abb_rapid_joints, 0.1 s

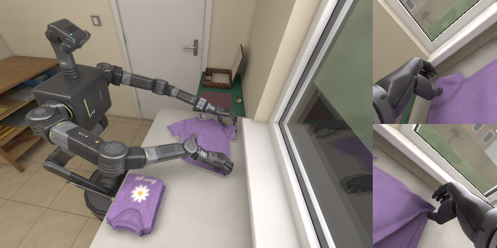R joints 89 19 -105 58 -153 34 -99, 769 -122 41, 41 2 -91, 91 4 41, 40, tips 15 19 125, 21 74 126, 4 74 125, -12 71 122, -28 73 109. L joints 73 21 -67 50 19 -26 50, 806 187 61, 52 -4 -85, -85 7 -53, 39, tips 15 -19 124, 21 -74 125, 4 -74 125, -13 -73 122, -28 -73 109. Torso joints 221. Base. Camera 666 -626 749, -12 74 -66, 99 16 1
T_ROB_R: MoveAbsJ [89.1,18.9,-105.0,57.5,-152.7,34.5,-98.9], vmax, fine, tool0;
T_ROB_R: g_MoveTo 40.2;
T_ROB_R: Set_thumb [15.4,18.8,124.6];
T_ROB_R: Set_index [21.1,74.0,125.7];
T_ROB_R: Set_middle [4.0,74.0,125.3];
T_ROB_R: Set_ring [-12.1,71.1,121.5];
T_ROB_R: Set_little [-27.8,73.2,109.3];
T_ROB_L: MoveAbsJ [73.3,21.4,-66.7,49.5,18.5,-26.3,50.4], vmax, fine, tool0;
T_ROB_L: g_MoveTo 39.4;
T_ROB_L: Set_thumb [15.2,-19.4,124.5];
T_ROB_L: Set_index [20.7,-73.9,125.4];
T_ROB_L: Set_middle [4.1,-73.7,125.0];
T_ROB_L: Set_ring [-12.5,-73.4,122.1];
T_ROB_L: Set_little [-28.4,-72.7,109.4];
Set_torso [220.8];
Set_base [0.0,0.0,0.0];

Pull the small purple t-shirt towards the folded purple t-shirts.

T_ROB_R: MoveAbsJ [89.4,19.2,-105.0,58.2,-152.5,34.8,-99.0], vmax, fine, tool0;
T_ROB_R: g_MoveTo 38.0;
T_ROB_R: Set_thumb [15.4,20.1,124.4];
T_ROB_R: Set_index [20.9,74.1,125.2];
T_ROB_R: Set_middle [3.7,73.8,125.2];
T_ROB_R: Set_ring [-12.0,73.1,121.5];
T_ROB_R: Set_little [-27.4,75.2,109.0];
T_ROB_L: MoveAbsJ [73.7,21.5,-66.9,49.8,19.4,-27.1,49.9], vmax, fine, tool0;
T_ROB_L: g_MoveTo 38.6;
T_ROB_L: Set_index [21.1,-73.5,125.2];
T_ROB_L: Set_middle [3.9,-73.4,125.5];
T_ROB_L: Set_ring [-13.0,-73.4,122.1];
T_ROB_L: Set_little [-28.0,-74.4,109.1];
Set_base [-0.1,0.1,0.0];
